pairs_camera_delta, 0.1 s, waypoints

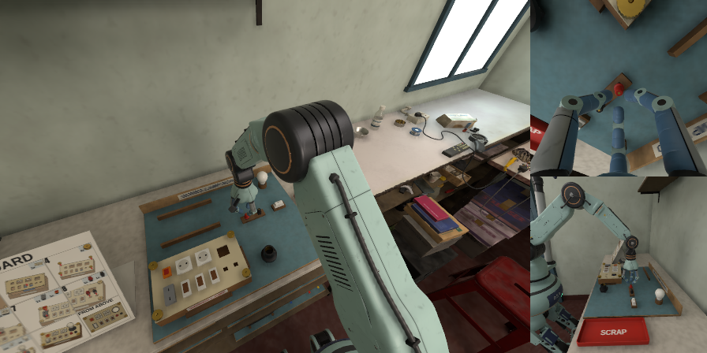R -73 128 800, 0 72 70, -65 -53 54, 21, tips 0 -19 147, 16 9 147, -17 9 147. Base. Camera 732, 0 -71 -70

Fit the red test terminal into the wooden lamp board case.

position x=-2 y=+19 z=+21 rotation rx=+0.1 ry=+0.1 rz=+0.0 grip=-1 thumb thumb_x=+0 thumb_y=+0 thumb_z=+0 index index_x=+0 index_y=+0 index_z=-1 middle middle_x=+0 middle_y=+0 middle_z=+0 | base forward=+1 left=-1 turn_left=+0.0
